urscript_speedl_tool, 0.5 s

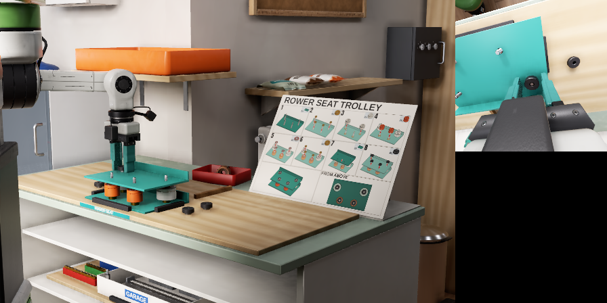R -282 362 1824, 0 100 0, -72 0 69, 42. Base. Camera 449, 0 17 98, 100 0 0

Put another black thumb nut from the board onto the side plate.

speedl(in_tool([0.000, 0.003, -0.034, 0.00, 0.00, -0.30]), a=5)
rq_move(141)
set_base([0.000, 0.000, 0.000])
